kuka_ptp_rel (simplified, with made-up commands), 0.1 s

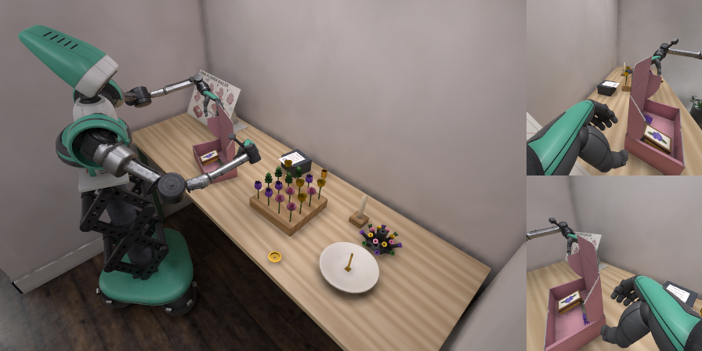R joints 56 42 -44 69 113 -72 -23, 549 -160 196, -34 56 -75, 73 66 16, 50, tips 15 15 124, 21 79 125, 4 80 125, -13 80 121, -27 81 109. L joints 48 46 -29 66 109 -81 -28, 536 252 192, -31 -56 -77, -76 63 -16, 50, tips 15 -14 124, 21 -79 125, 4 -79 125, -12 -80 122, -28 -82 109. Torso joints 315. Base. Camera 212 -1274 1026, 29 71 -64, 92 -38 -1

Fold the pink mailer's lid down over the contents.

R: PTP_REL {A1 0.44, A2 -1.13, A3 -0.18, A4 -1.84, A5 0.62, A6 -0.80, A7 2.37}
L: PTP_REL {A1 0.65, A2 -1.04, A3 -0.27, A4 -1.91, A5 0.51, A6 -0.70, A7 2.66}
L: GRIP(50.5)
